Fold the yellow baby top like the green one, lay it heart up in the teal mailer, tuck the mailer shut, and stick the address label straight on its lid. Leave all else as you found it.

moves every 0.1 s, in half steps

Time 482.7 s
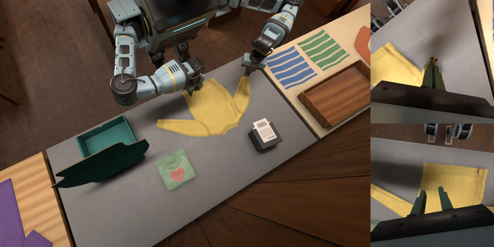C571 R516717370500600500566500575031e447653337 L590709395500600500597500476004e633658459

R470500471498490499500 L472478491500494500500
R468500470498488499500 L470478488502494501500
R466500470500488500500 L468478487502494501500
R465500467500488500500e448496504 L467478485500494500500
R463500467500486500500e448494506 L465480484500494500500
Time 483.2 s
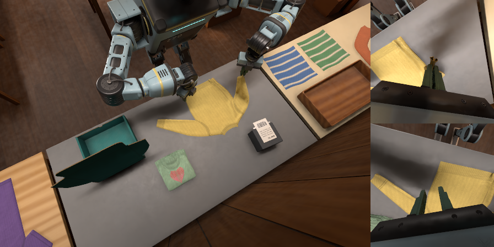C571 R507717362500600500558500582031e434653337 L582703391500600500598500481004e631654451

R463500467500486500500 L463482484499492502500
R461504466500486500503 L461484483499490502500
R461500464498486499500 L460480480500488500500
R461500466498486499500 L459482478500486500500
R461500466499486502500 L458484475500486500500
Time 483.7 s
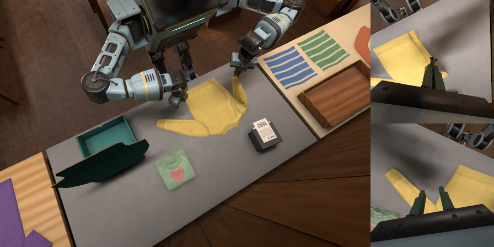C571 R496717353501600500546500589034e420653340 L571698386499600500600501491004e626651441

R461500466499486502500 L456486475500486500500
R463502467500486500500 L454492474500486500500
R463504467498486499500 L454496474500484500500
R464508469498486499500 L454500474500484500500
R464514469500486500500 L454504474499484502500
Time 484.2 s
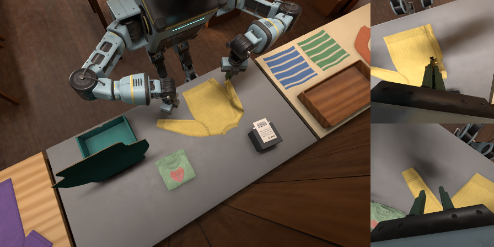C571 R486718344501600500534500594034e409654343 L559696379500600500600500505004e618650429

R467520472500486500500 L454508474499484502500e466492461
R469522473499486502500e475504511 L454510474500482500500e465494461
R470522475499488502500e480502510 L454510474500482500500
R472520476498488499500e479504512 L456510475498484499500
R475524479500488500500e480508510 L459518476500486500500
